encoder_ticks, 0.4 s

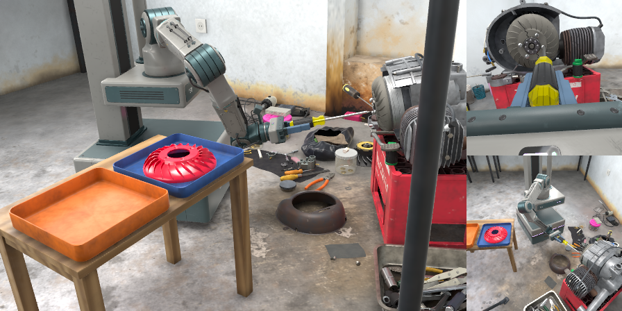R joints 52 94 26 113 -59 -92 -35, 563 -70 357, 98 12 19, 13 -99 -3, 31. Torso joints 119. Base. Camera 746 -1588 952, -25 87 -42, 97 25 -6
2640,3118,2348,3338,1382,1001,1649,31,119,0,0,2048

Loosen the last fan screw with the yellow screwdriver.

2736,3174,2422,3337,1311,1105,2244,21,119,0,0,2048
